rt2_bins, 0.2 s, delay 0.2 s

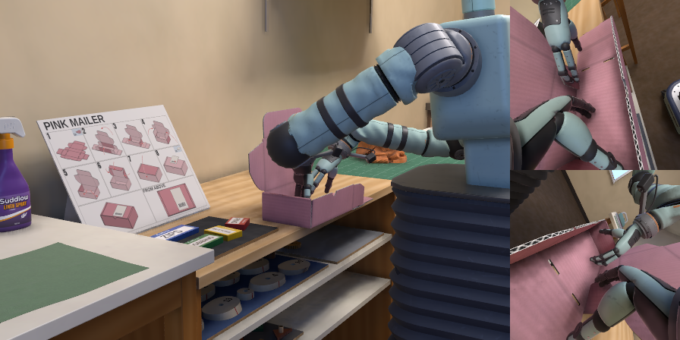R 470 -133 796, 34 4 -94, 9 99 8, 81, tips 12 -10 103, 18 88 104, 4 89 106. L 429 22 791, -17 34 -93, -57 73 37, 81, tips 13 10 103, 18 -87 104, 4 -86 105. Base. Camera -341 1462 1196, 52 -83 -19, -85 -53 0

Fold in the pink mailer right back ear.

0 118 125 137 131 154 128 0 128 128 128 128 128 128 127 129 127 128 128 128 128 128 128 0 128 128 128 128 128 128 128 126 127 128 128 128
